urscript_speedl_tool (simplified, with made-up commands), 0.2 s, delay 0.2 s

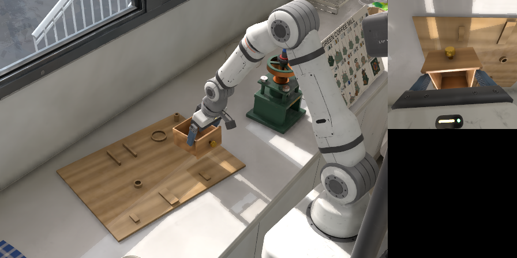R 47 1093 1303, -20 96 19, -70 0 -71, 101. Base. Camera 1233, 1 64 77, 100 -2 0

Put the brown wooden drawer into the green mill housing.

speedl(in_tool([0.119, -0.200, -0.052, -0.02, 0.07, -0.06]), a=5)
rq_move(45)
set_base([0.000, 0.000, 0.00])
